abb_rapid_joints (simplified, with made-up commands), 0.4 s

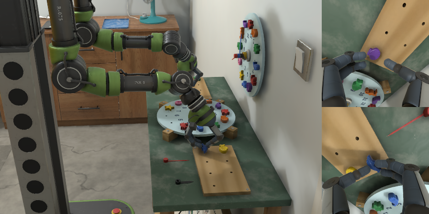R joints -7 -7 92 -31 -51 -134, 487 -218 27, 6 -3 -100, -89 45 -7, 14, tips 0 -19 129, 12 8 130, -12 17 130. L joints -6 -6 96 -27 -53 -140, 495 224 51, 6 3 -100, 90 42 7, 35, tips 0 26 129, 12 -26 131, -12 -26 131. Torso joints 746. Base. Camera 277 -1315 728, 6 89 -44, 100 -7 -1
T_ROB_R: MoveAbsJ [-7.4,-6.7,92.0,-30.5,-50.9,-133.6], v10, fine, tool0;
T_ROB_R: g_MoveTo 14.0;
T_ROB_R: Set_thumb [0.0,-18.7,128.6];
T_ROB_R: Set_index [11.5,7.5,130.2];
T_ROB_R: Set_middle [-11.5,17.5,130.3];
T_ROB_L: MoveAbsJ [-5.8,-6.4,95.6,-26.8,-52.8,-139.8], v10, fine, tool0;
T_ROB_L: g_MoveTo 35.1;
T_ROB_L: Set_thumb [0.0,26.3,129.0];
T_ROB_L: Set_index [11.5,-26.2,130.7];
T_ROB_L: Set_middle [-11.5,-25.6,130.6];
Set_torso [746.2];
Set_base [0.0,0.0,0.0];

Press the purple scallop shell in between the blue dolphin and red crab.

T_ROB_R: MoveAbsJ [-14.8,-9.3,100.8,-32.1,-59.5,-130.5], v150, fine, tool0;
T_ROB_R: g_MoveTo 0.0;
T_ROB_R: Set_thumb [0.0,-10.8,124.5];
T_ROB_R: Set_index [11.5,2.5,127.0];
T_ROB_R: Set_middle [-11.5,11.4,127.2];
T_ROB_L: g_MoveTo 35.5;
T_ROB_L: Set_thumb [0.0,26.4,128.9];
T_ROB_L: Set_index [11.5,-26.0,131.1];
T_ROB_L: Set_middle [-11.5,-25.4,130.6];
Set_base [0.2,-0.1,0.0];
